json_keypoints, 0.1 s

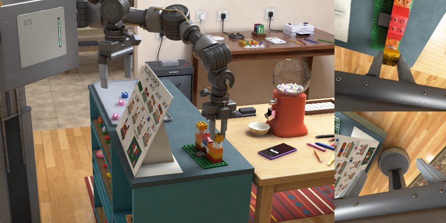R 456 -38 363, 0 0 -100, 0 -100 0, 110. L 654 278 108, 0 0 -100, 61 79 0, 30. Base. Camera 1295 -1184 803, -47 81 -36, 86 51 2
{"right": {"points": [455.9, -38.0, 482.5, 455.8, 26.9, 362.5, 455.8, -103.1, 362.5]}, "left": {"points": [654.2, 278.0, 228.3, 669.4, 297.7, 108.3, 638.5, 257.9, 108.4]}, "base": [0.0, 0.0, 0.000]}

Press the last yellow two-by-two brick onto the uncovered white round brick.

{"right": {"points": [455.6, -37.9, 482.6, 455.7, 27.0, 362.6, 455.6, -103.0, 362.6]}, "left": {"points": [655.0, 276.8, 225.1, 661.0, 284.6, 105.1, 648.7, 268.8, 105.1]}}
